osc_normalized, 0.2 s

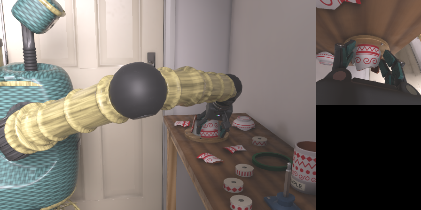R 685 -4 50, -10 60 -79, -99 2 15, 76. Camera 458 -1226 459, 3 97 -25, 100 -3 0

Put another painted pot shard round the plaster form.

[-0.001, -0.021, 0.055, -0.002, -0.015, 0.008, -0.35]
